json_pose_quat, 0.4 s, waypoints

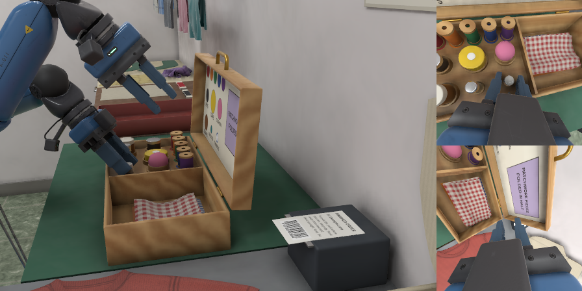R 504 -275 1006, 64 0 -76, 76 0 64, 25. L 435 -89 832, 61 -22 -76, -34 -94 0, 33. Base. Camera 453 -1056 1177, 17 94 -31, 98 -19 -3
{"right": {"position": [0.504, -0.275, 1.006], "rotation": [0.242, 0.666, 0.663, 0.243], "gripper": 0.025}, "left": {"position": [0.435, -0.089, 0.832], "rotation": [0.057, 0.925, -0.162, 0.338], "gripper": 0.033}, "base": [0.000, 0.000, 0.000]}

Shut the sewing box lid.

{"right": {"position": [0.504, -0.274, 1.056]}, "left": {"position": [0.435, -0.090, 0.883]}}
